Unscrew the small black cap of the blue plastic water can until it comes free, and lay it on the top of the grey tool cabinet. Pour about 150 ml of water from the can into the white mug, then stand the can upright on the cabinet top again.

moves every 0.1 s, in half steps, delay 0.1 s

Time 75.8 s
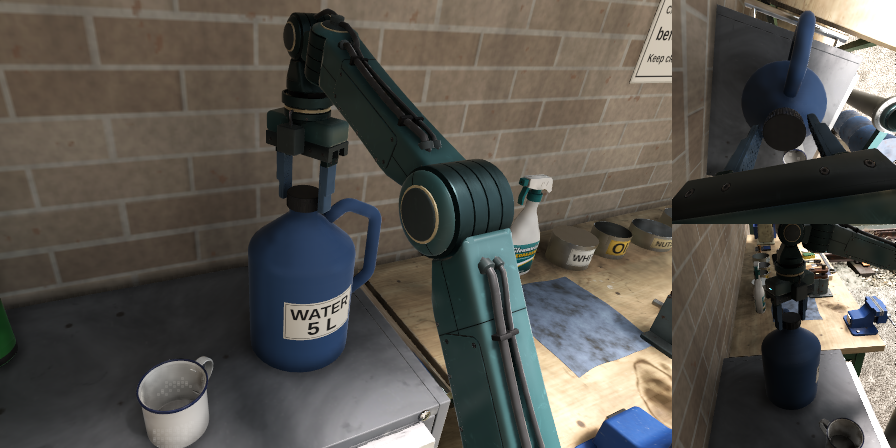C528 R493570393500600500570500429064

R500500500500602500500
R500500500502602500500
R500500500502602500500
R500500500500602500500
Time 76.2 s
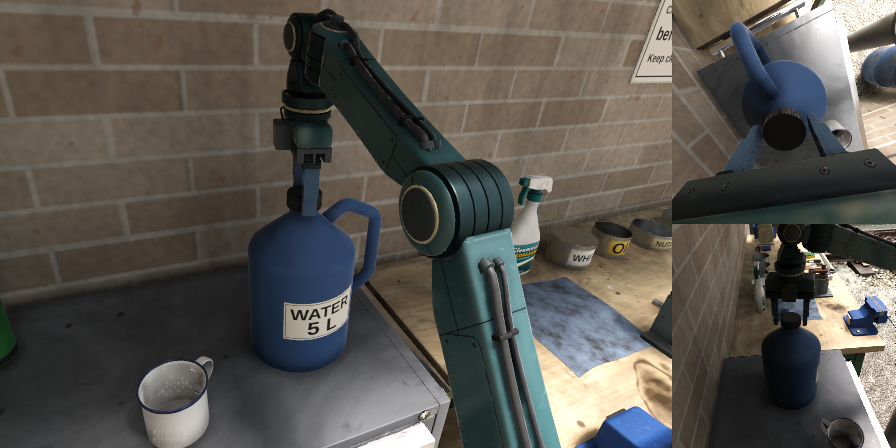C528 R493570393500600500507500400064

R500500500500602502500
R500500500500588500500
R500500500500552500500
R500500500
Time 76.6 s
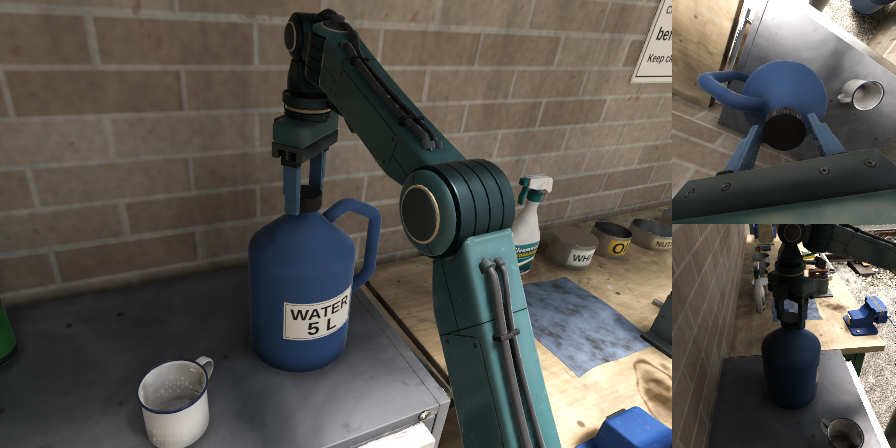C528 R493570393500600500452500412064

hold
R500500500500500500460
R500500500500500500460
R500500500500500500460
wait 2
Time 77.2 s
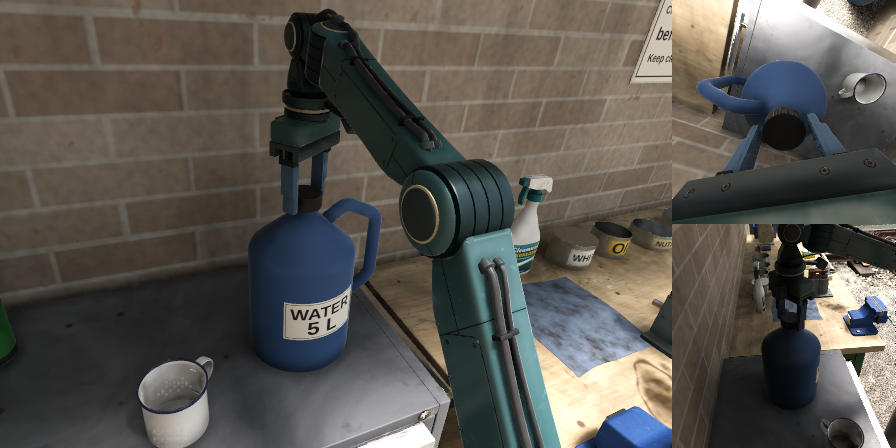C528 R493570393500600500451500413051

R500500500500500500490
R500500500500500500490
R500500500500500500490
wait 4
R500500500500460500500
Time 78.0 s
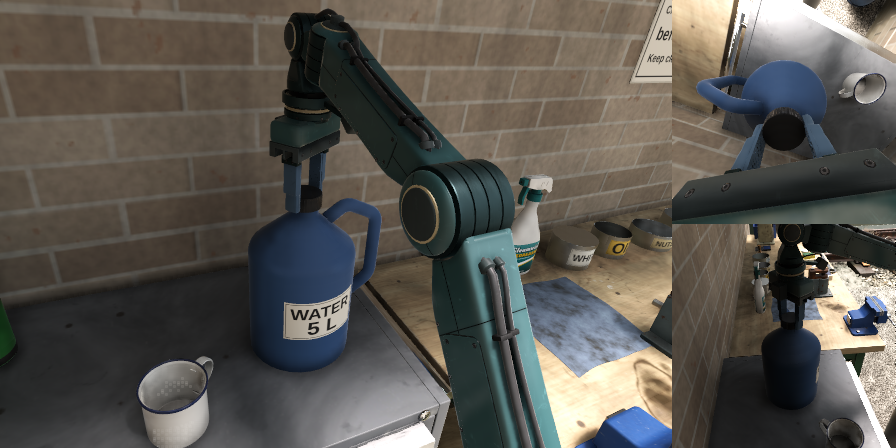C528 R493570393500600500452500412051

R500498500500422500500
R500498500500400500500
R500498500500398500500
R500498500500396500500
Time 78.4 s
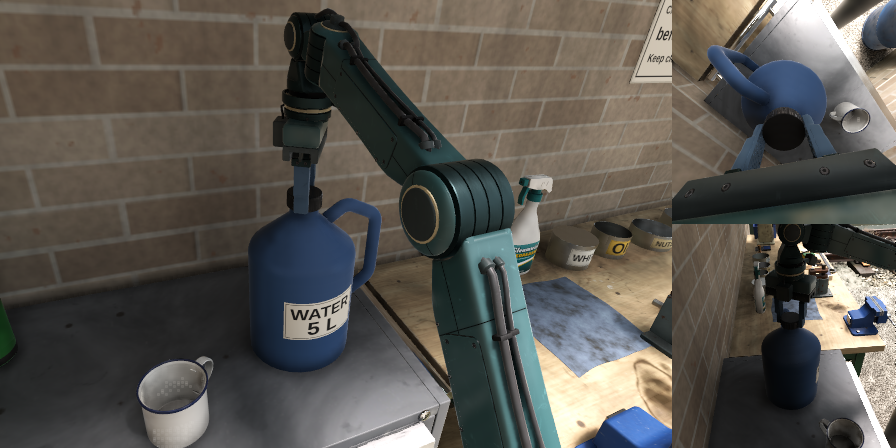C528 R493570393500600500509500400051

R500498500500398500500
R500498500500398500500
R500498500500398500500
R500498500500398500500
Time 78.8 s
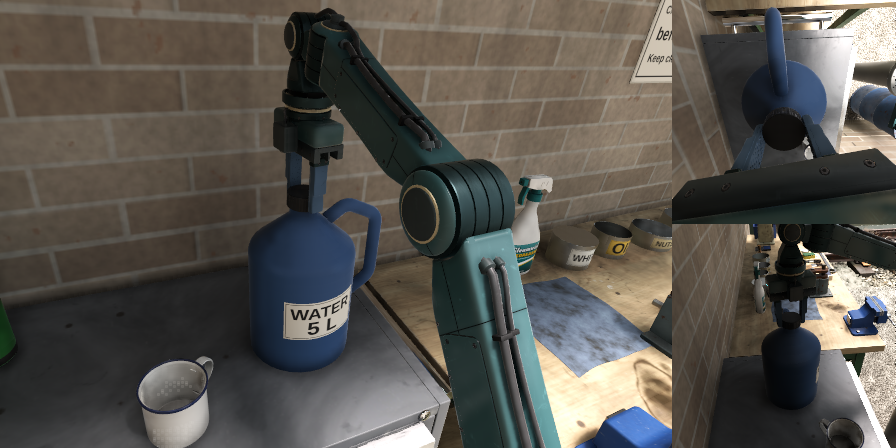C528 R493570393500600500571500429051

R500498500500396500500
R500498500500396500500
R500498500500396500500
R500498500500398500500
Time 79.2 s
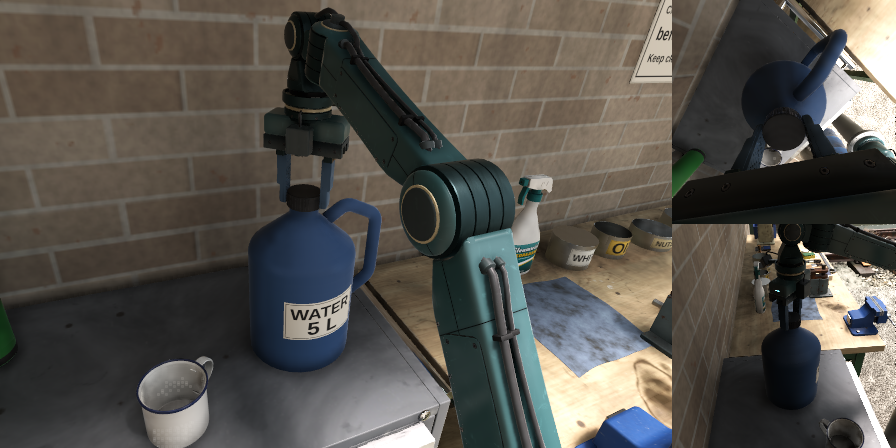C528 R493570393500600500600500493051

R500498500500398500500
R500496500500396500500
R500496500500396500500
R500496500500398500500
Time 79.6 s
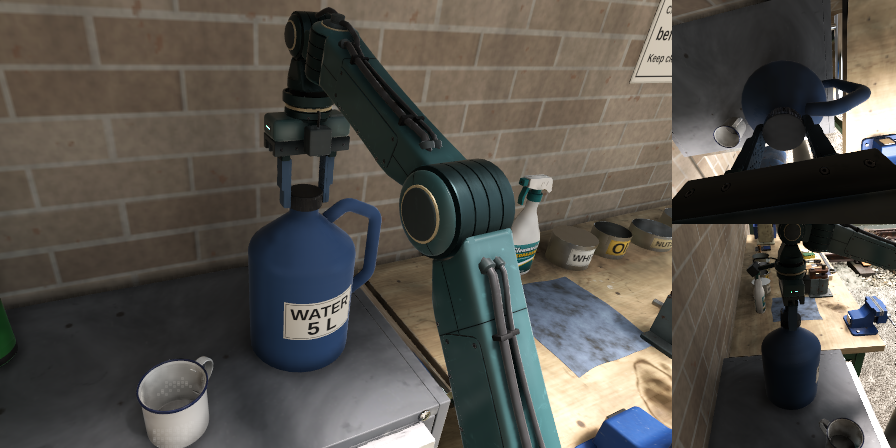C528 R493569393500600500580500559051

R500496500500398500500
R500496500500396500500
R500496500500396500500
R498496500500398500500
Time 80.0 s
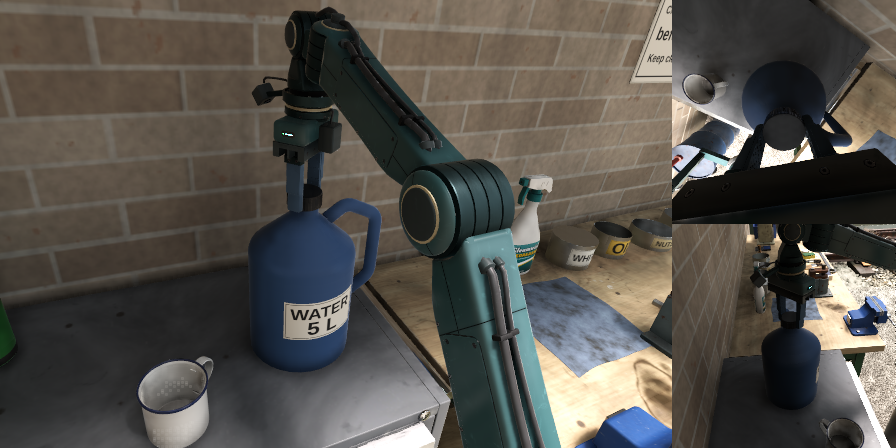C528 R493569393500600500514500599051

R498496500500398500500
R498496500500396500500
R500496500500396500500
R500496500500396500500
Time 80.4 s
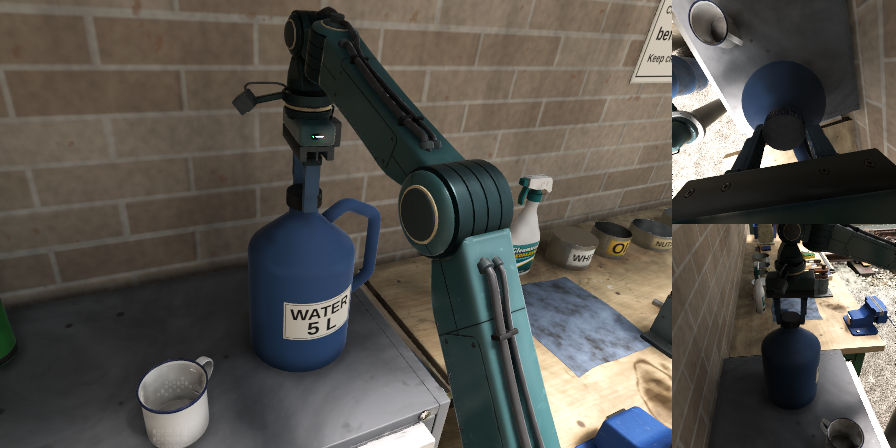C528 R493569393500600500454500589051

R500496500500398500500
R500496500500398500500
R500494500500398500500
R500494500500396500500
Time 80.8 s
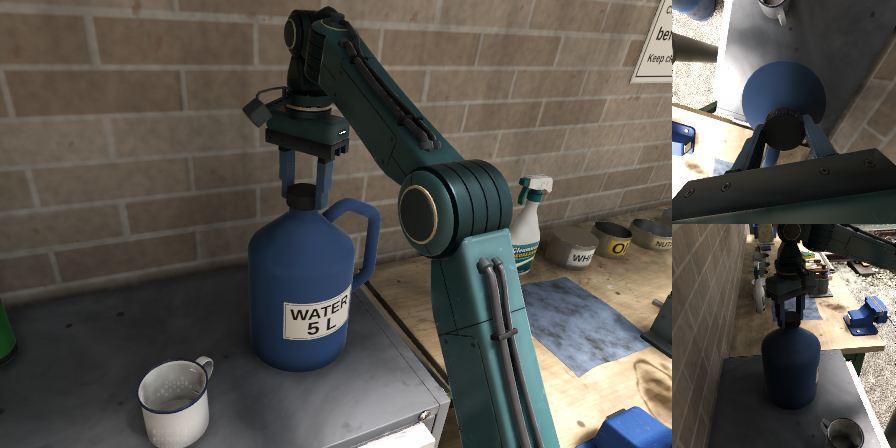C528 R493569393500600500408500538051

R500494500500396500500
R500494500500408500500
R500498500500444500500
hold
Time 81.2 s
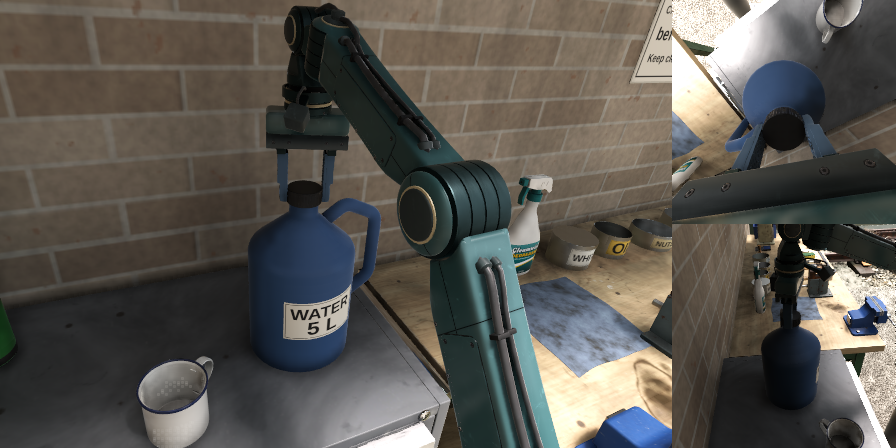C528 R493568393500600500402500480051

R500502498500496500500
hold
R500500500
hold
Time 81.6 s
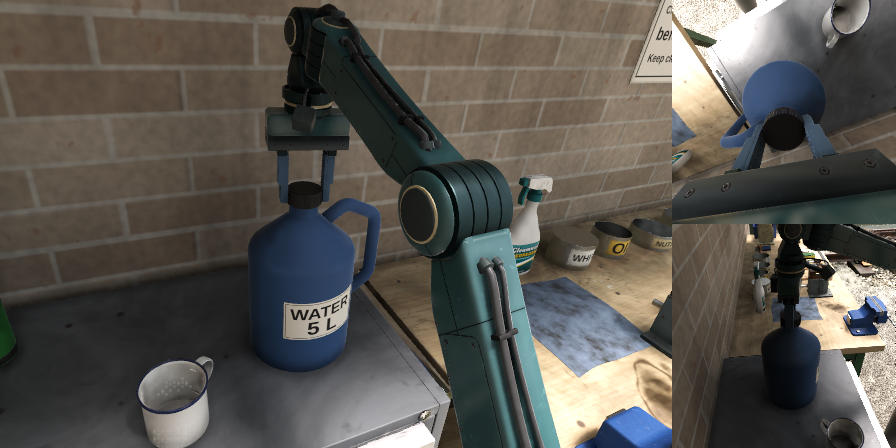C528 R493568393500600500402500478051

hold
R500496500
R500488500
R500480500
R500476500
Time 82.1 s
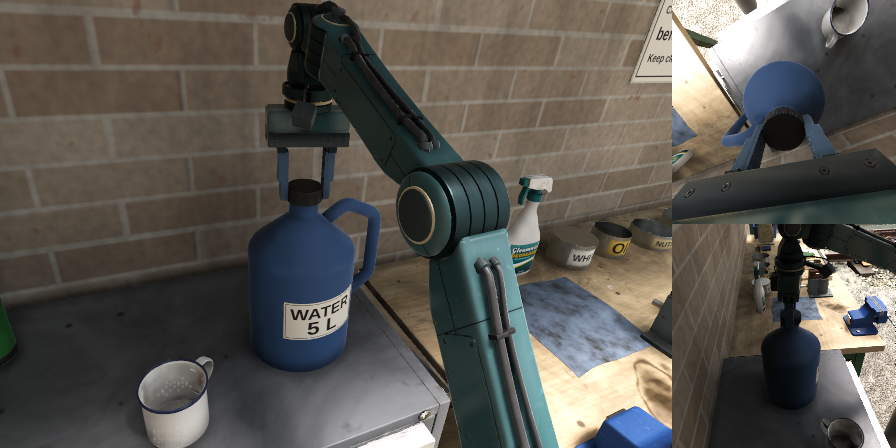C528 R493566393500600500402500478051

R504478499500502500500
R511484496500506500500
R526488493500514500500
R542486487500524500500
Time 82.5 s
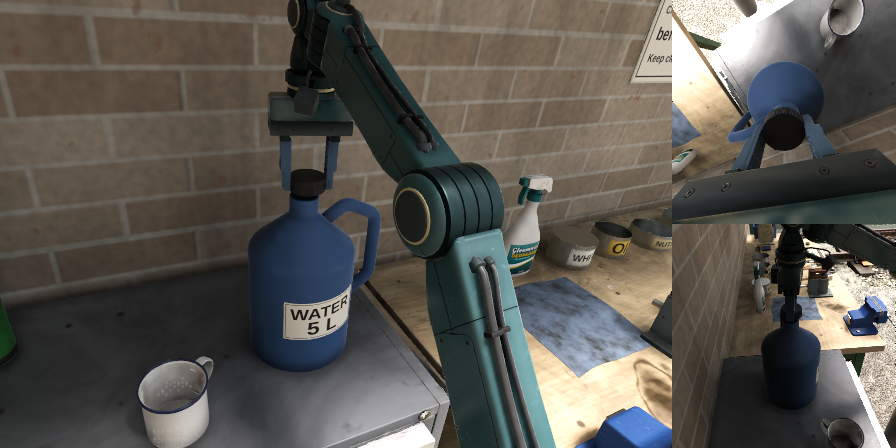C528 R495563392500600500402500483051

R557486484500532500500
R567490482500538500500
R569500482500540500500
R567510484500542500500
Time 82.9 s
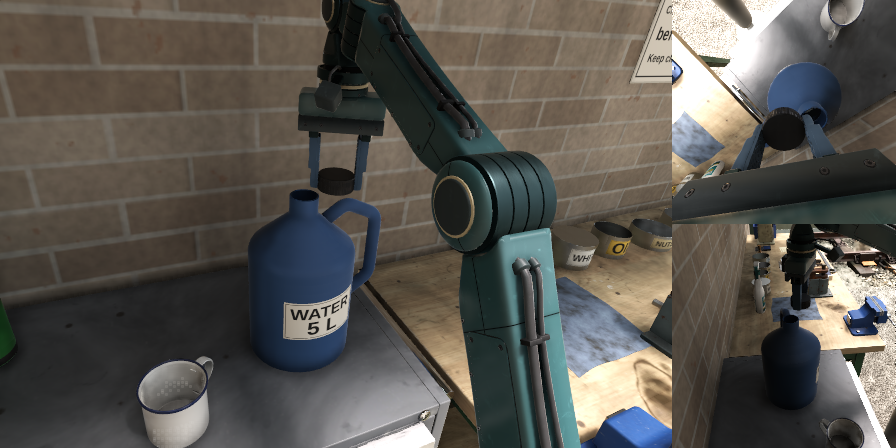C528 R509561388500600500401500511051

R565520485500542500500
R560526488500540500500
R555534490500540498500
R553542493498542498500
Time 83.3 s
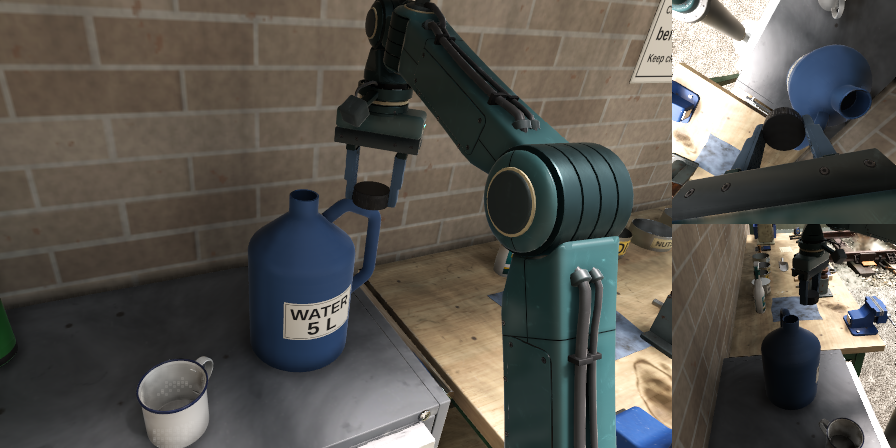C528 R520566386500600500406500535051

R549550492498542500500
R546556494500540500500
R542562493500540500500
R538566494500542500500
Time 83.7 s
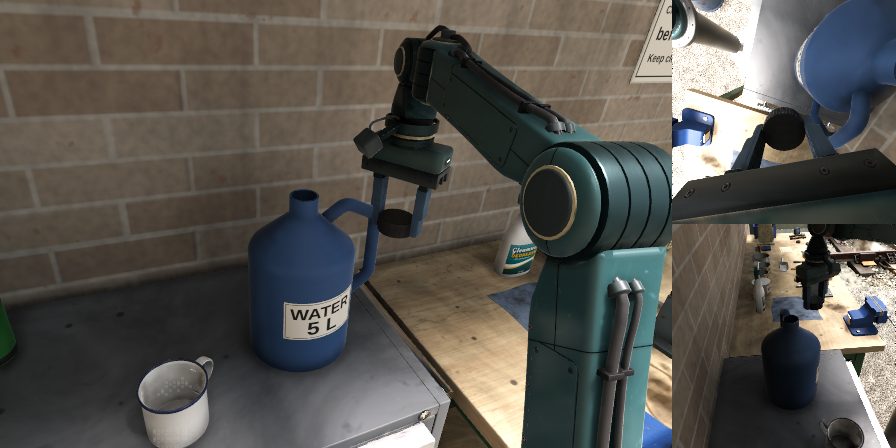C528 R529577385500600500420500560051

R535570491498542500500
R531574490498540500500
R525576487500540500500
R522580484500542500500
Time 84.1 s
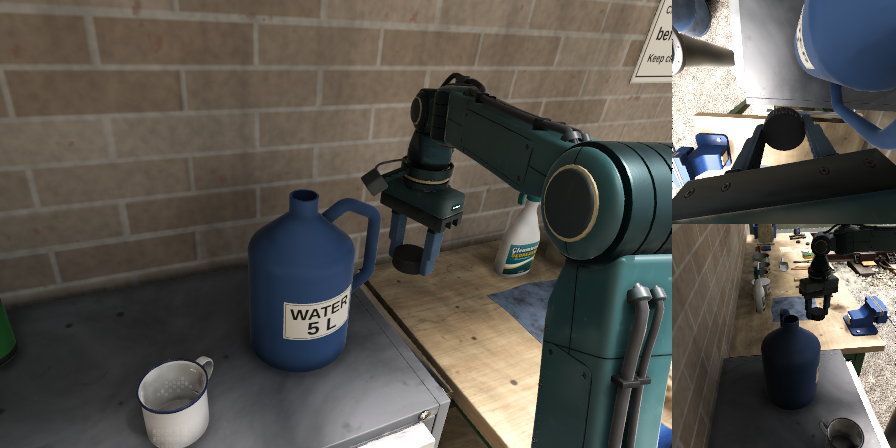C528 R536592383500600499441501581051

R516580481500542500500
R511584478500542500500
R506582475500540498500
R500580471500540498500
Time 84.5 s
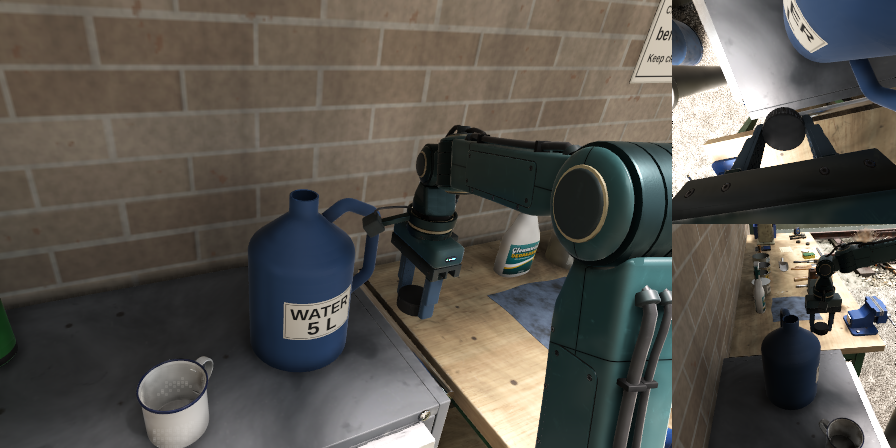C528 R538609379500600499467501594051

R495578466500540500500
R492576463502540500500
R489572465502534500500
R488570471500526500500
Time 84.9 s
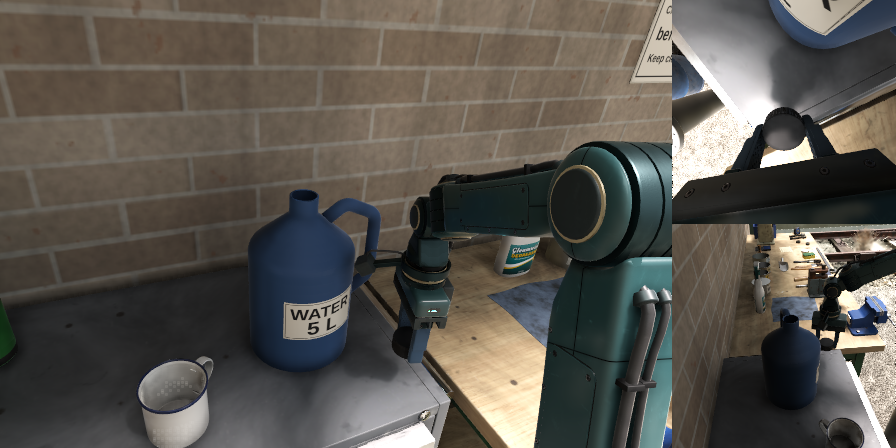C528 R537624372500600500493500600051

R492558480500516500500
R496548489500510500500
R499532496
R500518500
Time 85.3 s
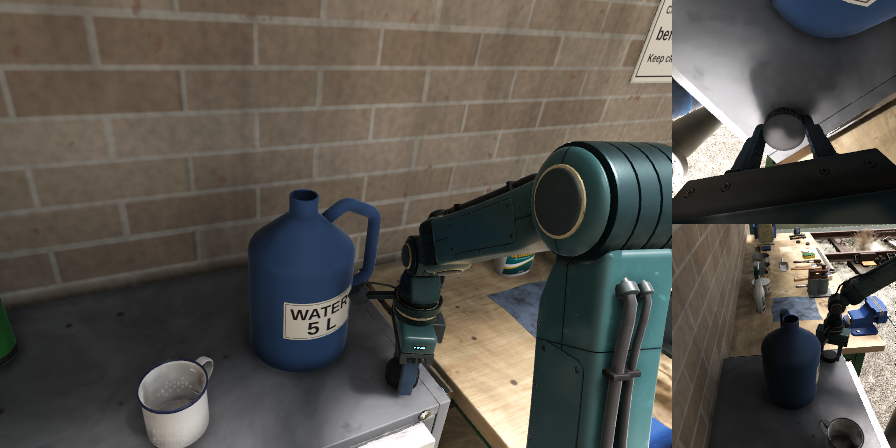C528 R536634369500600500501500600051

R500508500
hold
hold
R500500500
hold
hold
hold
R500500500500500500516
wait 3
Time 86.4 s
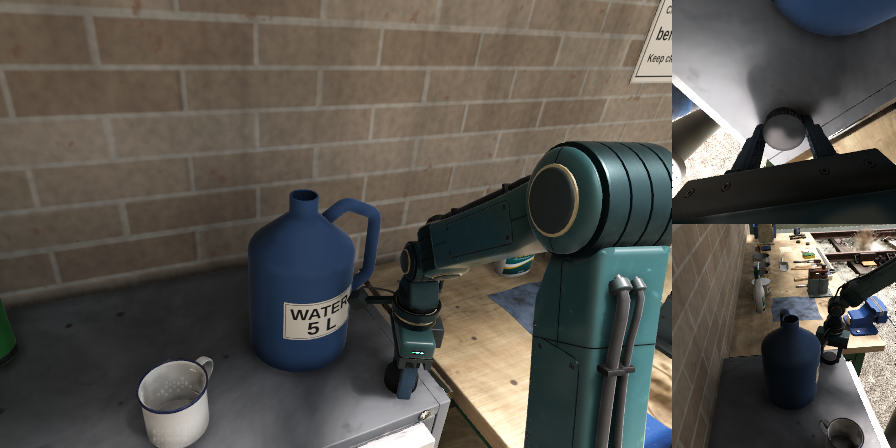C528 R536635369500600500501500600059

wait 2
R500498500
R500492500
R500480502
R499466504503502503500
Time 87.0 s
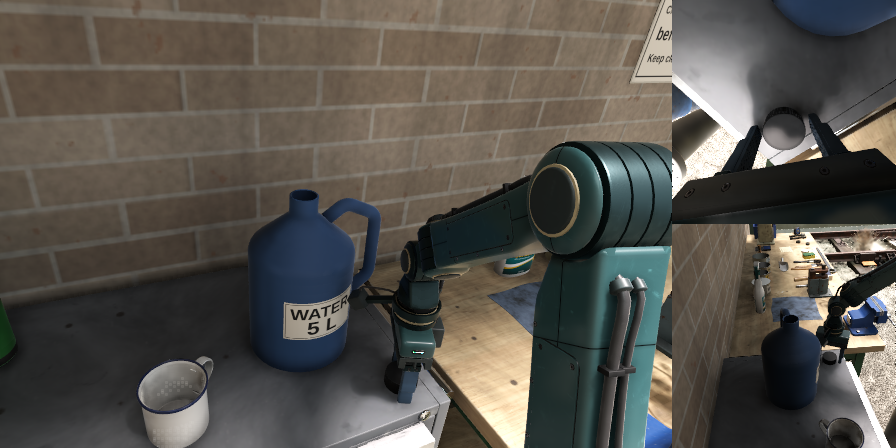C528 R536634369500600500501500600067

R497456505505506507500
R494454509509512514500
R491456514514516519497
R488464520517520524500
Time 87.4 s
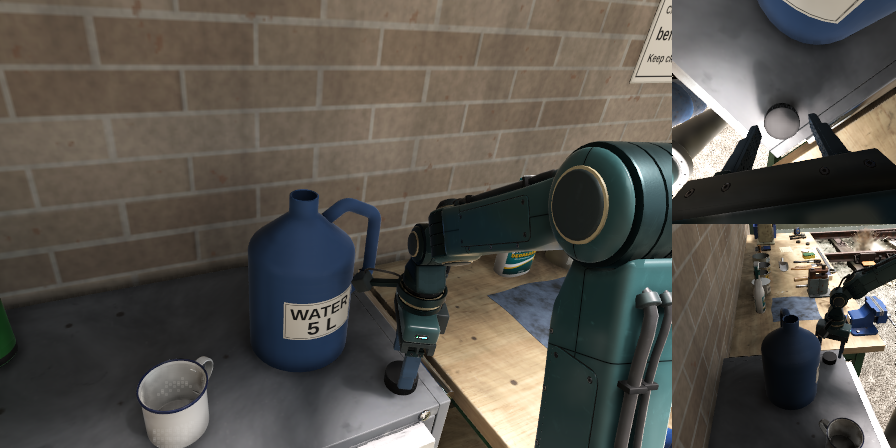C528 R535625371493600505507495600067

R489472522518522529500
R491476525518524530500
R492476527518524530473
R492476527518524530500
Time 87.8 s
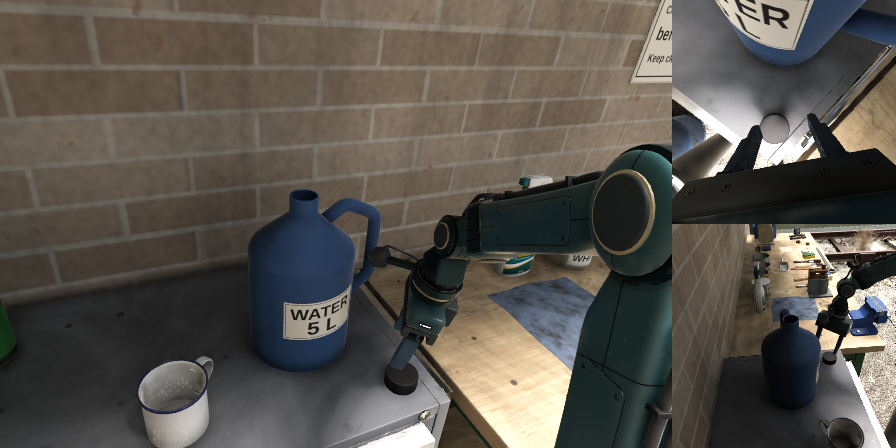C528 R533619376475594521526485595042

R492476529518524530500
R493476531516526528500
R493476533516526528500
R495472534516524530500
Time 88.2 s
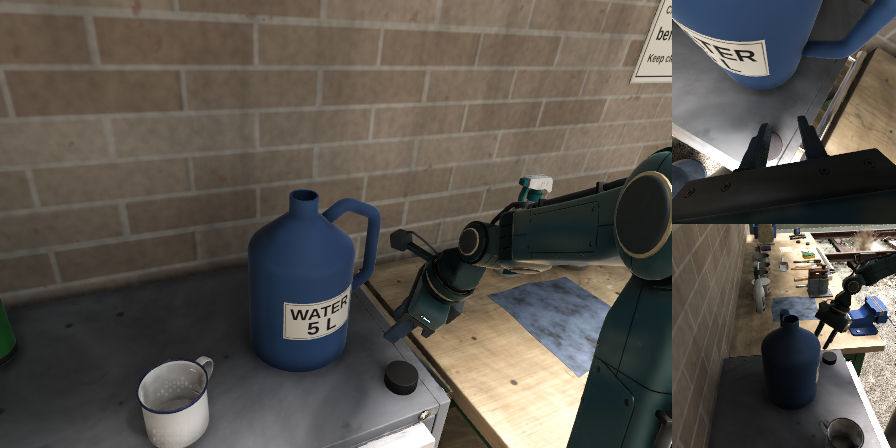C528 R531615381463586536544482588038

R495472534516524530500
R494470536516524530500
R494470538516524530500
R495468540516524530500
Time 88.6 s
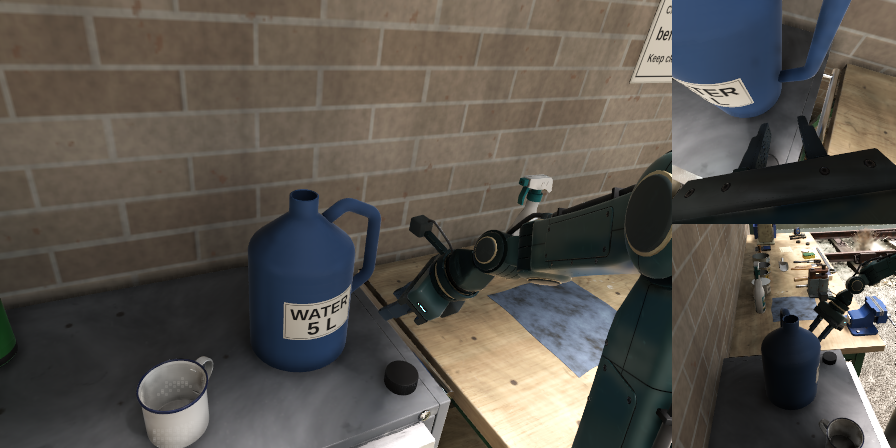C528 R530609388454572552561484577038

R493466540516524530500
R491462541516524532500
R491462541516524532500
R490462539516520530500
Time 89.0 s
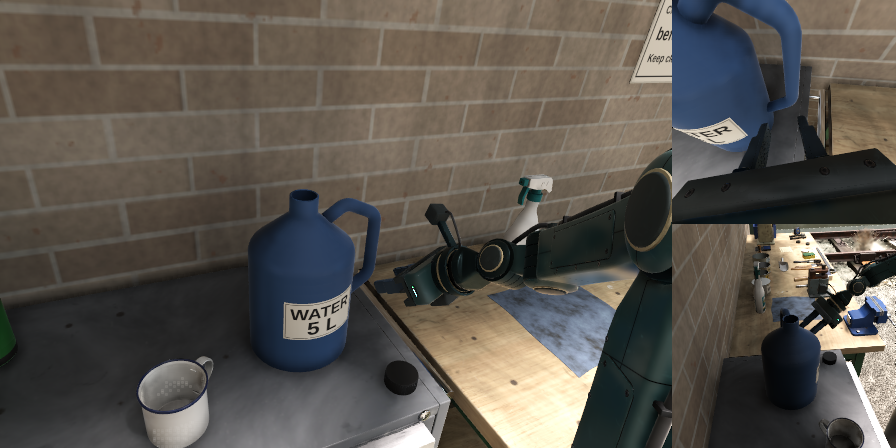C528 R529602396450555567576491564038

R488466534515518526500
R490474527512512519500
R492484517508508512500
R496492509503504507500
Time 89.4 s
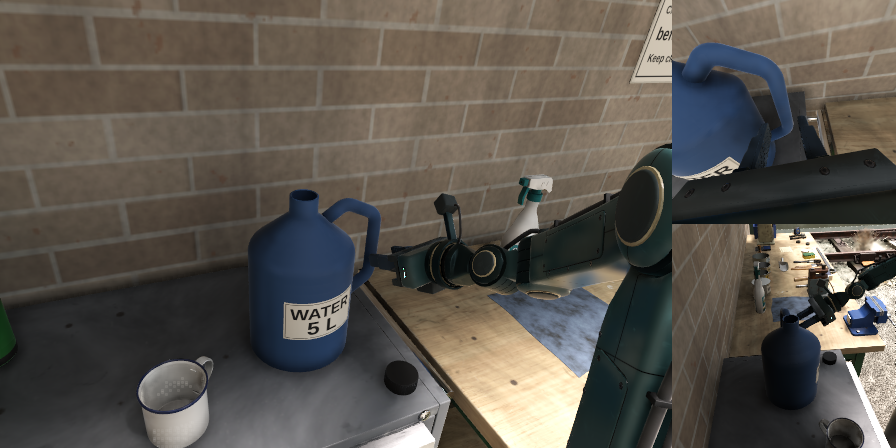C528 R527596403450541577584499555038

hold
hold
hold
R494504509
R487510522500496500500
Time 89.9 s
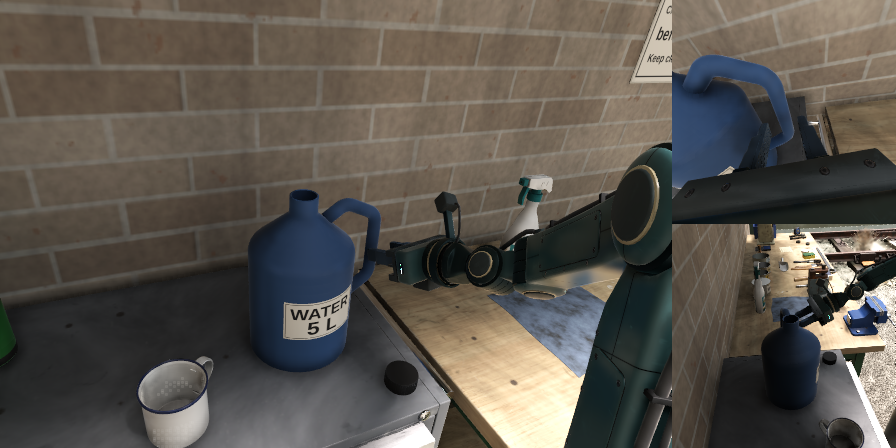C528 R526595404450539577584500554038

R478516534
R473520541500496500500
R476518536
R482514525
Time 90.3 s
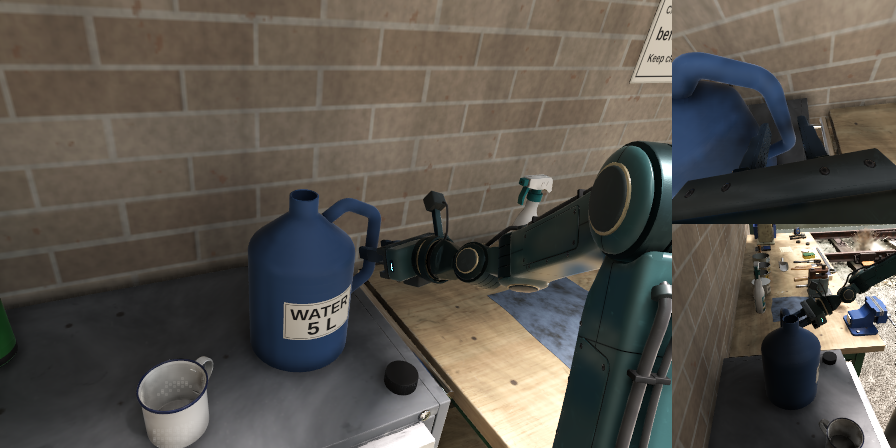C528 R522598410448539576583500556038

R491506512
hold
R500500502
R500500500500500500462
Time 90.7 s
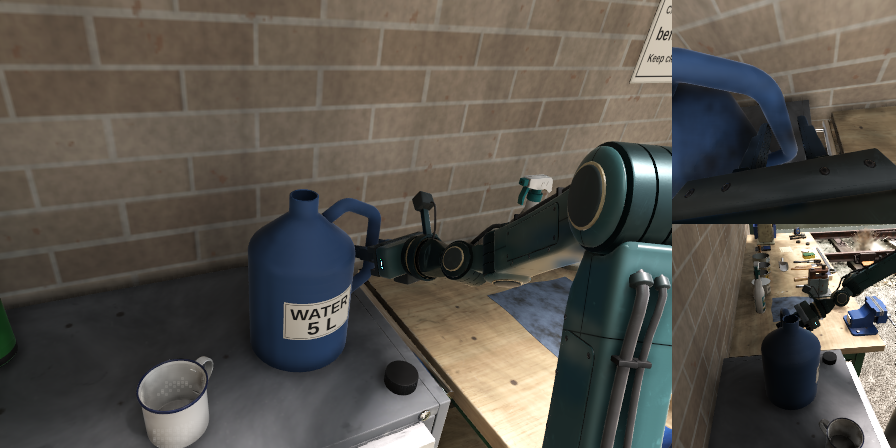C528 R520600413448539576583500556038

hold
hold
hold
hold
hold
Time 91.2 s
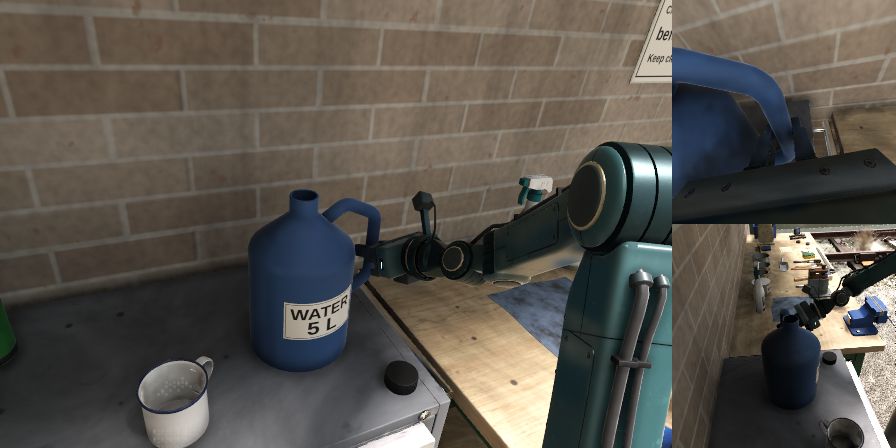C528 R520600413448539576583500556022

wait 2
R497492497503500495500
R489480494506500491500
R474462486512500482500
R463448480516500475500
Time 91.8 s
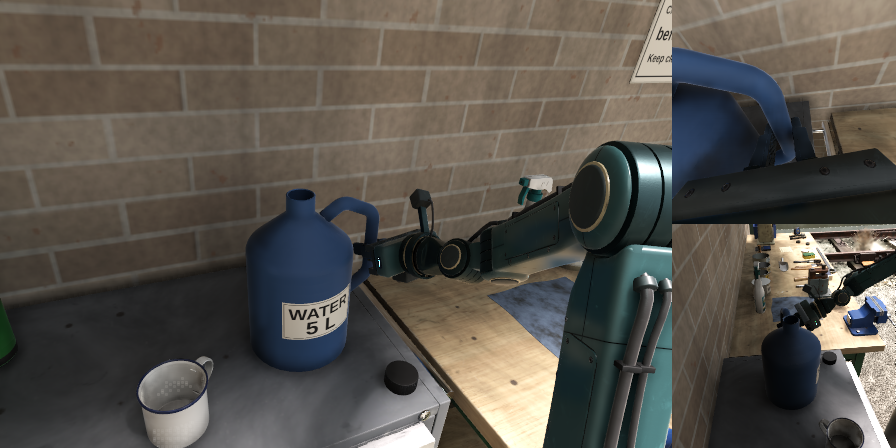C528 R518596412451540577583494556022

R454442476519500469500
R449440473519500467500
R445442470519498467500
R444442467519498467500
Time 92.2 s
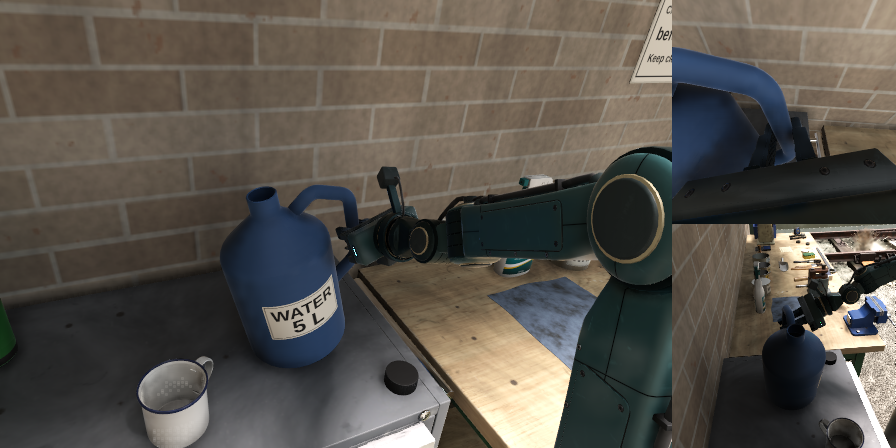C528 R507584406461540583578467553022

R446442468519498469500
R448434466519498469500
R460432469519496471500
R471430473517494477500
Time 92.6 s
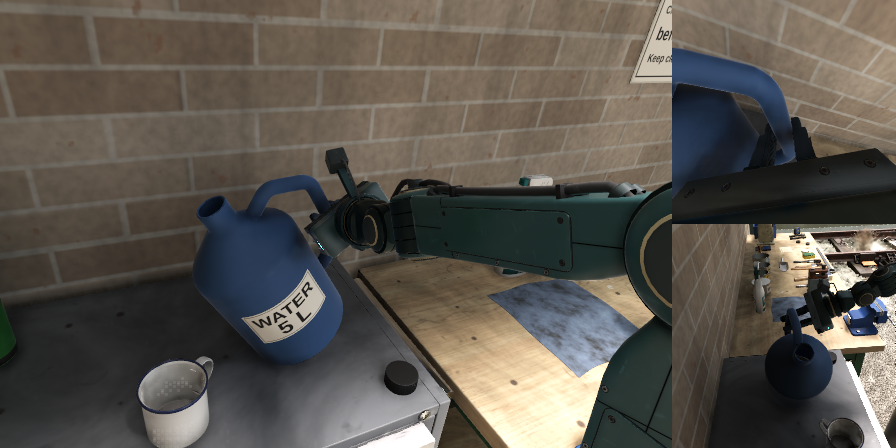C528 R498575400468538587568445549022

R481440482512494490500
R491452486506496499500
R498470491
hold
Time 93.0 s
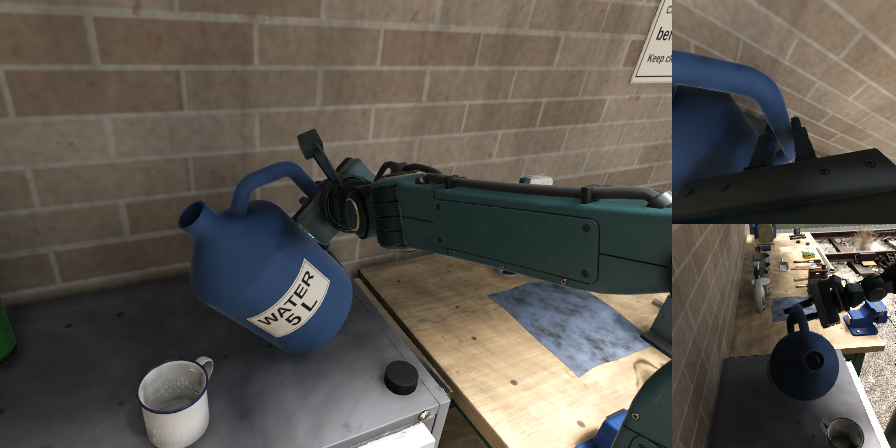C528 R496567397469535588561436547022

hold
hold
R500492498499500506500
hold
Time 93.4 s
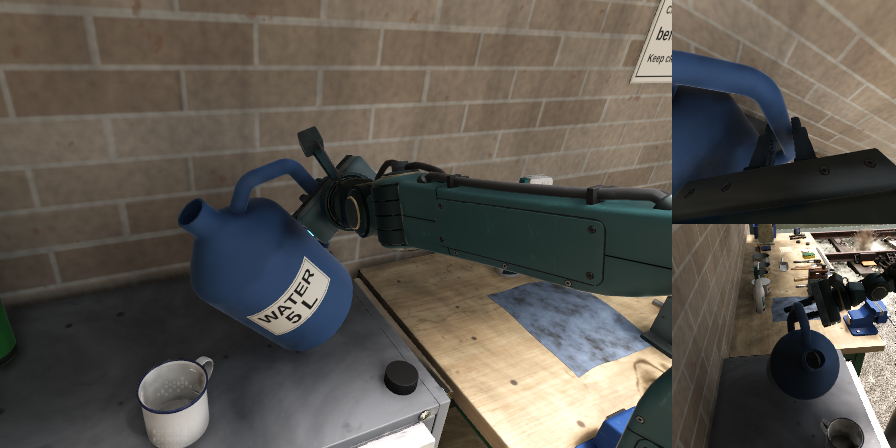C528 R496567397469535588561436547022

hold
R497486495499498504500
R498480491502498500500
R499470485507496495500
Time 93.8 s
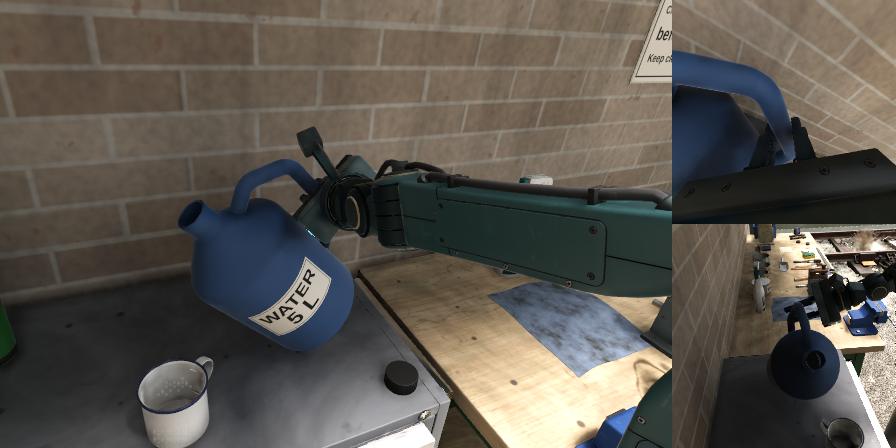C528 R496566396469534589559434546022

R498466481510494490500
R496466472513492486500
R493470466516492481500
R490482463519490478500
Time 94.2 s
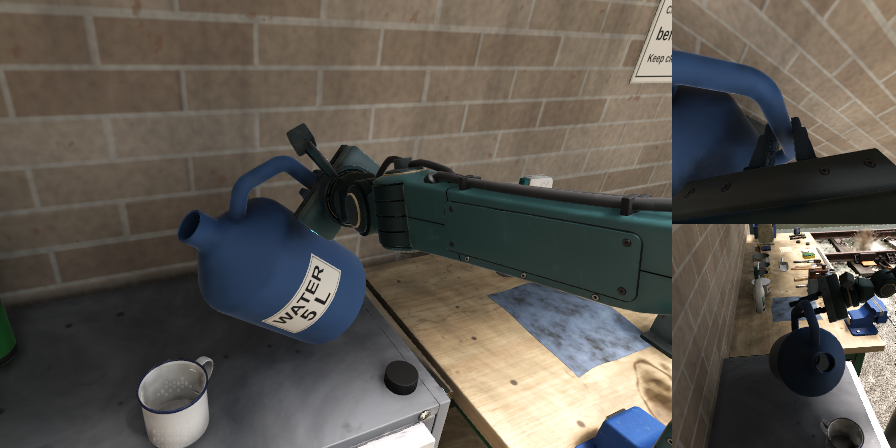C528 R495561391469530590547422542022

R486496460520490476500
R484510460517490477500
R482516461517492477500
R481516467517494477500
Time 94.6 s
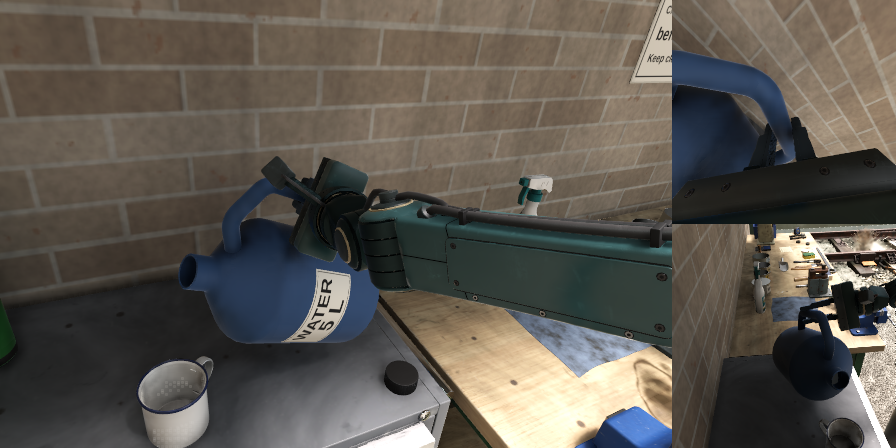C528 R492564384468524592529410533022

R477518473519496478500
R476516476517496479500
R474514476516498481500
R474510476519500480500
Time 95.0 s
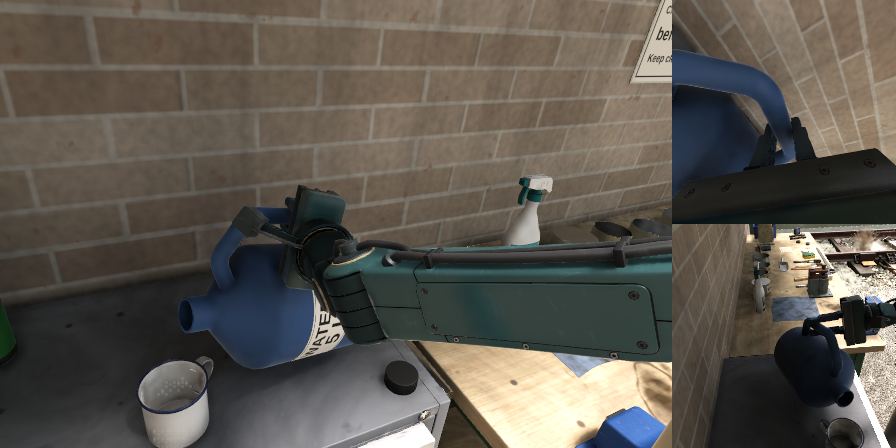C528 R488568379469518594515404523022

R474508478519500480500
R479506483516498483500
R485502486514500485500
R486498487513500486500
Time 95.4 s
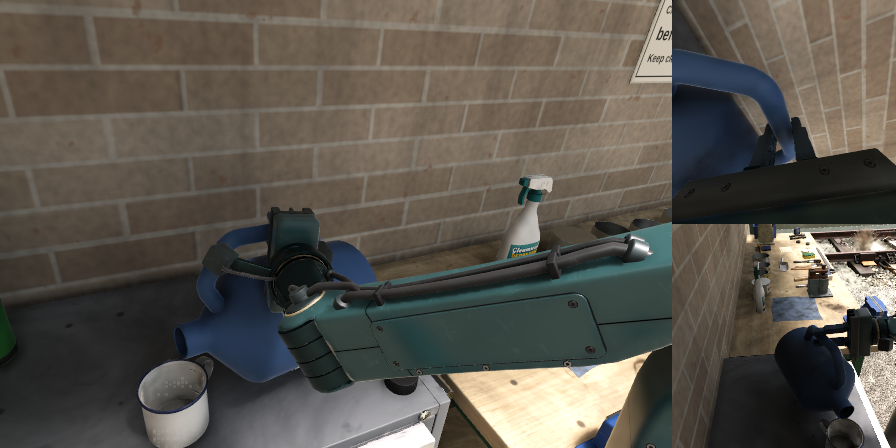C528 R483571375471512595503401513022

R490496490508500490500
hold
R500492500507500495500
hold
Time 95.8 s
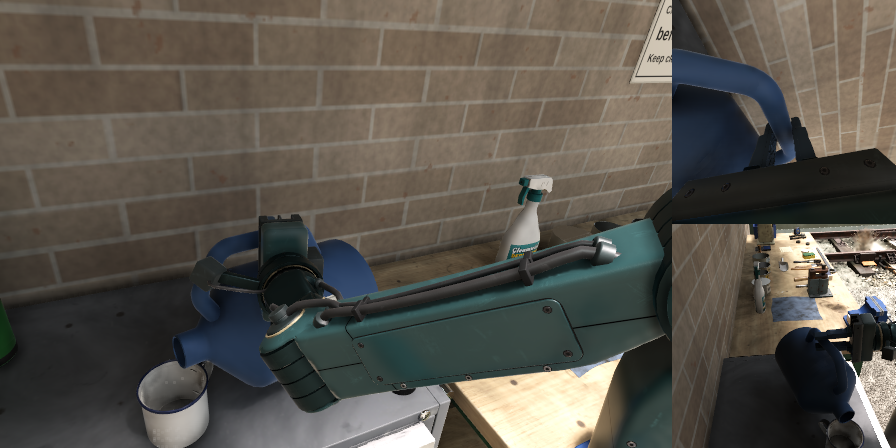C528 R482571374471511595500401511022

hold
hold
hold
hold
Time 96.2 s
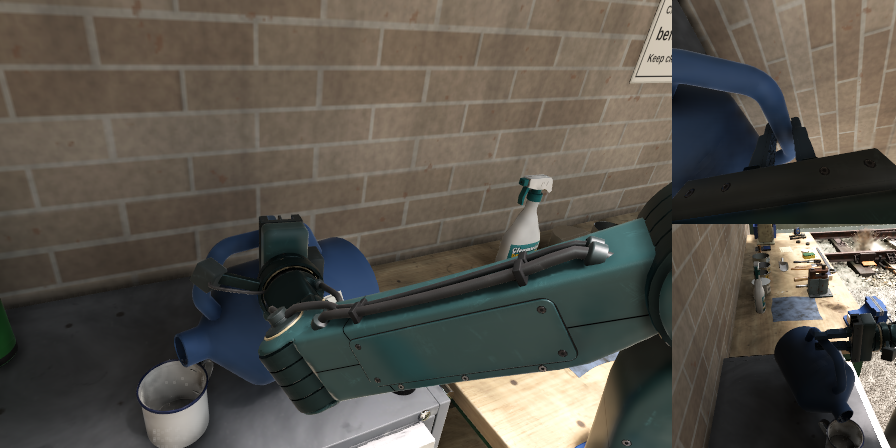C528 R482571374472510595499401510022

hold
hold
hold
R498490498505500495500
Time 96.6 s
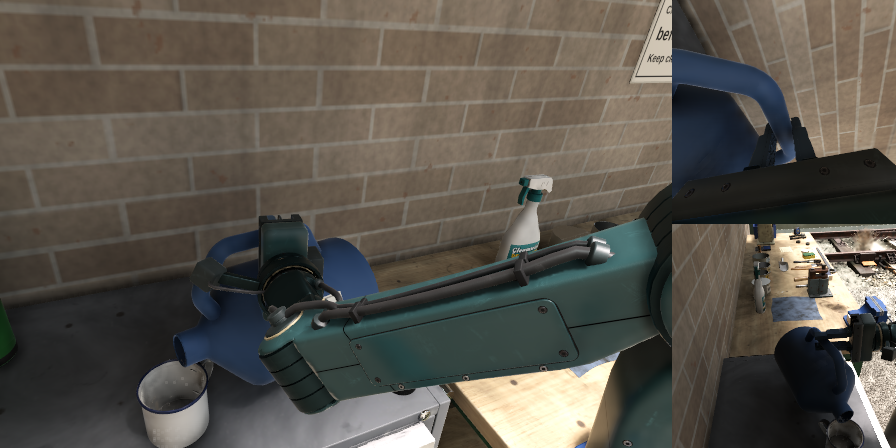C528 R482571374471510595500401510022

R493488492508500491500
R488482489512500490500
R483480486515500487500
R481478484516498485500
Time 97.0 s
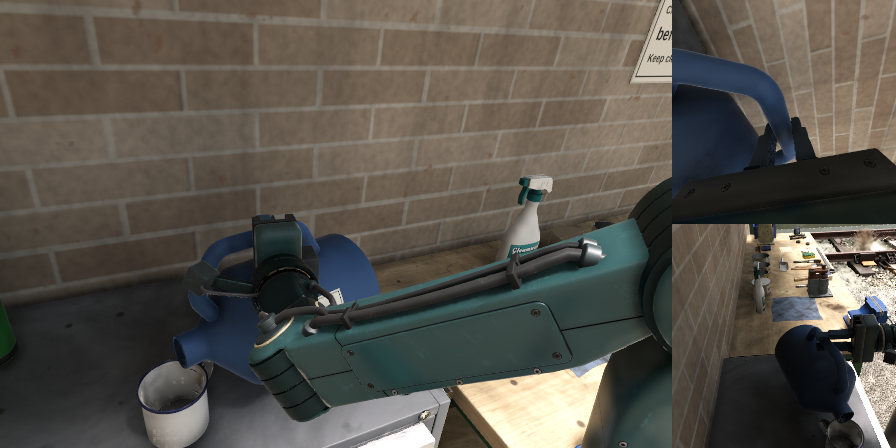C528 R479569372472507596494400506022

R483478484516498485500
R488482489515500487500
R491486494513500488500
R495488497
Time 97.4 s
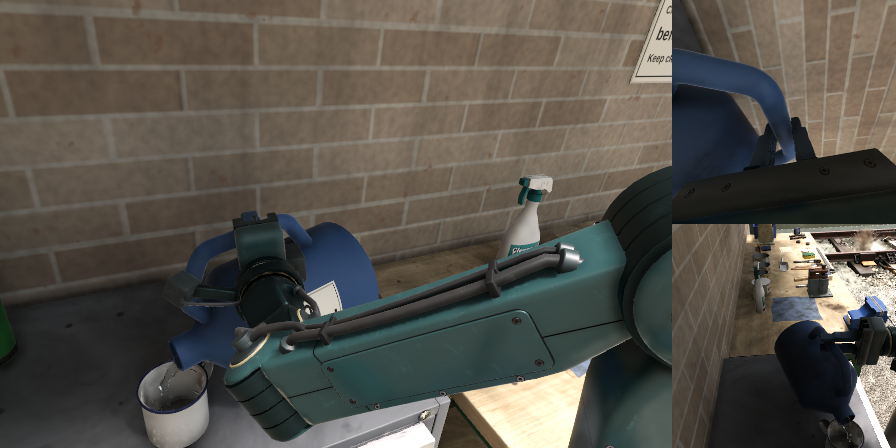C528 R476568370472504596488401500022

R498490498508500493500
hold
hold
R502492500
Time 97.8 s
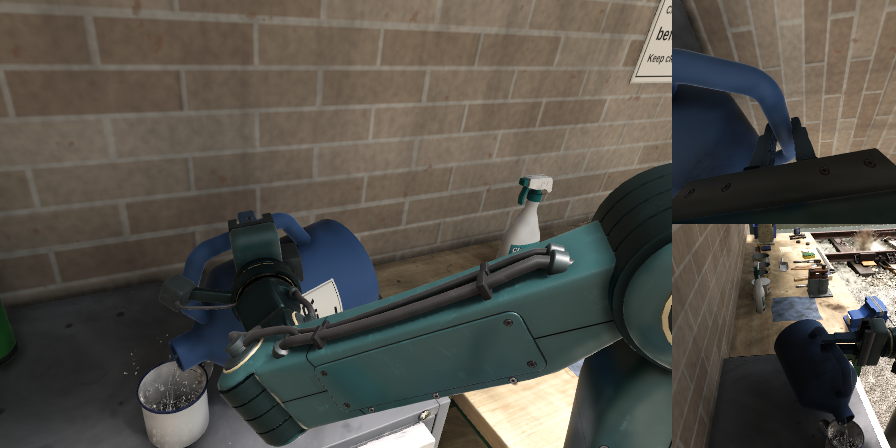C528 R476568369472503596487401499022

hold
R502490500507500495500
R502488500
hold
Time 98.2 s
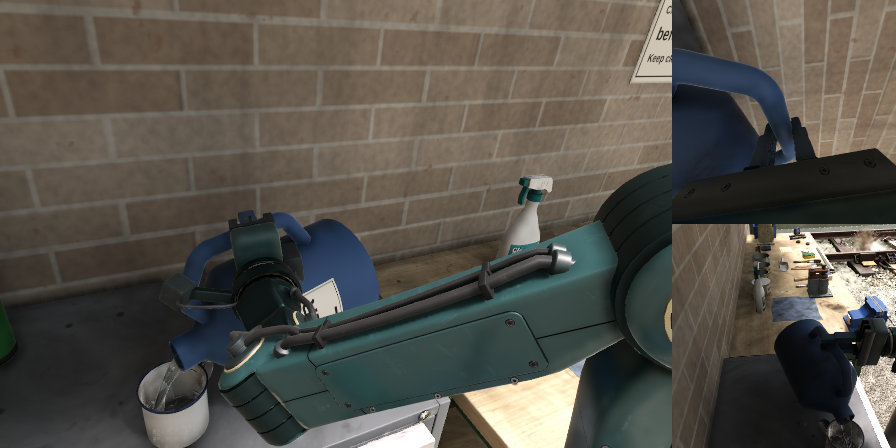C528 R476567369472503596487401499022

hold
R500492500505500495500
hold
hold
